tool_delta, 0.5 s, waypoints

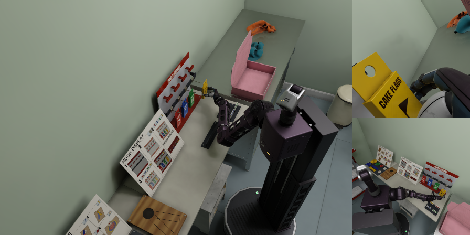R 110 1410 1467, -87 23 45, 46 0 89, 50, tips 13 9 104, 20 72 105, 5 72 105, -9 36 47, -19 36 42. Base. Camera 1527, -5 75 66, 100 6 0

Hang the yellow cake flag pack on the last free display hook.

R506498534500498499486t501516498i499492500m500492499r500500500l500500500 B500500500
